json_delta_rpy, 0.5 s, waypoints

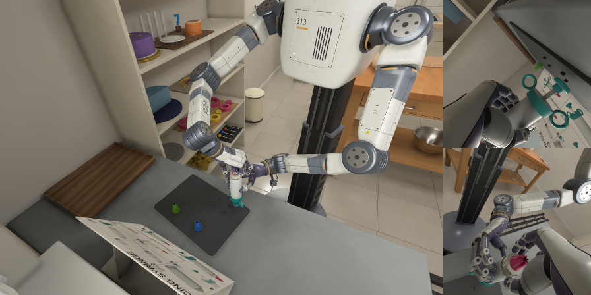R 470 -14 207, -2 1 -100, -82 57 2, 44, tips 15 17 125, 24 76 125, 6 76 126, -10 40 66, -22 40 59. L 469 -16 128, 96 27 4, -28 96 5, 36, tips 15 -20 124, 21 -71 125, 3 -71 125, -12 -72 121, -28 -68 109. Camera 840 399 787, -47 -61 -64, -76 65 -6

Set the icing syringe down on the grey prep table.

{"right": {"position": {"x": -0.1, "y": -0.1, "z": 0.2}, "rotation": {"roll": 0.0, "pitch": -0.2, "yaw": 27.0}, "grip": 0.47, "thumb": {"thumb_x": 0.1, "thumb_y": -0.7, "thumb_z": 0.1}, "index": {"index_x": 0.0, "index_y": -0.2, "index_z": 0.0}, "ring": {"ring_x": 0.0, "ring_y": -0.2, "ring_z": -0.6}, "little": {"little_x": 0.1, "little_y": 0.0, "little_z": -0.2}}, "left": {"position": {"x": -0.1, "y": 0.0, "z": 0.3}, "grip": 0.22, "thumb": {"thumb_x": 0.3, "thumb_y": -31.9, "thumb_z": -10.0}, "index": {"index_x": 0.0, "index_y": 17.1, "index_z": -4.8}, "middle": {"middle_x": 1.1, "middle_y": 7.4, "middle_z": -2.0}, "ring": {"ring_x": 0.7, "ring_y": 4.2, "ring_z": -0.9}, "little": {"little_x": 0.0, "little_y": 1.7, "little_z": 0.7}}}
